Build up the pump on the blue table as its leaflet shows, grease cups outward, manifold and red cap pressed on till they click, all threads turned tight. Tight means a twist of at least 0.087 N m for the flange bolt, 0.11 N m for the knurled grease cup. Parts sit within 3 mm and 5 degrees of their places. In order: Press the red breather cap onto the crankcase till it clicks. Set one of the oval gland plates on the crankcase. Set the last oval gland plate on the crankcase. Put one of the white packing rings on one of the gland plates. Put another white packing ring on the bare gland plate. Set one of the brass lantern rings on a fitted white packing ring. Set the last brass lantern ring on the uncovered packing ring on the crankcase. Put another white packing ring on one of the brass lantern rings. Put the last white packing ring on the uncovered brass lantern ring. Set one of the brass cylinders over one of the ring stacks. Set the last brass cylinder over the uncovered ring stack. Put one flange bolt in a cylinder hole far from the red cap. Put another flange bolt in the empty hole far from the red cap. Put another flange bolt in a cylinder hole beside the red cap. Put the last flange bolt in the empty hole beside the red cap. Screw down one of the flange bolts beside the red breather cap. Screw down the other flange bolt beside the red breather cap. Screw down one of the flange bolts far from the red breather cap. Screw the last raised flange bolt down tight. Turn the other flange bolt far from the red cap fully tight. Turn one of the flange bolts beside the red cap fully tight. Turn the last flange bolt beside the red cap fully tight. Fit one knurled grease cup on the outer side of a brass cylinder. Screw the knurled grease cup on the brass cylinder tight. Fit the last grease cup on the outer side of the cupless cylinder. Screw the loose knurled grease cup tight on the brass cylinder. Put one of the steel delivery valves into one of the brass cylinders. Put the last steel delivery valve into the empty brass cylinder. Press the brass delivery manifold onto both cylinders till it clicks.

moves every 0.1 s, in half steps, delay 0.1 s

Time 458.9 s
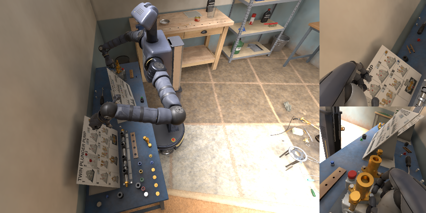C551 R376742585536593503521495402000t517536606i519557607m507545563r490543556l478541551e422673613 L416676364500600500596500471023t517479606i516427608m506456574r490460566l479461560e513650360

R500506498
R500506498500504500500
hold
hold
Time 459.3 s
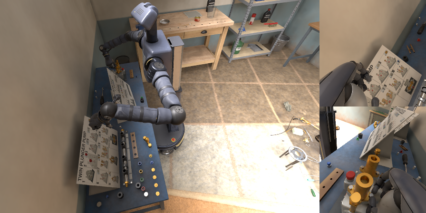C551 R376742585536593502517496402000t517536606i519557607m507545563r490543556l478541551e423673614 L416676364500600500596500471023t517479606i516427608m506456574r490460566l479461560e513650360

R502504498498496500500t502515490i503486491
R504502499498494500500t500503499i500497499
R506502499500492500500t500499500i500501500
R506502499500490500500t500497500i500503500
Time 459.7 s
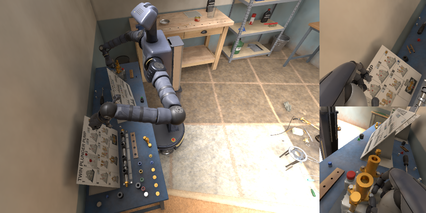C551 R376742585536593503521495402000t517536607i519557607m507545563r490543556l478541551e423673614 L415676364500600500596500471023t517479606i516427608m506456574r490460566l479461560e513650360

R506500499500488500500t500496500i499504500
R504498499500486500500
R502498500500478500500
R500498498500474500500i500501500m500499504r500498504l500500502
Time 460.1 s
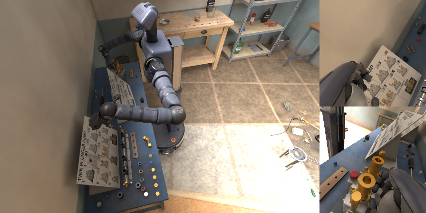C551 R377741585535593507532495406006t517532606i518561607m507545563r490543556l478541551e421673612 L416676364500600500596500471023t517479606i516427608m506456574r490460566l479461560e513650360

R498498498500480500500m500498507r500499503l500499503
Rt501500500m500498507r500498507l501498506
R500500500m500500506r500500504
Rm500500505r500500504l500500503
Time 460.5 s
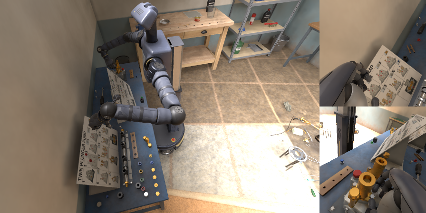C551 R377741585535593510541495409005t518532606i518561607m507543570r490541562l479539556e419674611 L415676364500600500596500471023t517479606i516427608m506456574r490460566l479461560e513650360

Rm500500502r500500502l500500502
Rm500500502r500500502l500500502
R498494500500504500500i500501500l501499502
R497480505500512500500r500499501
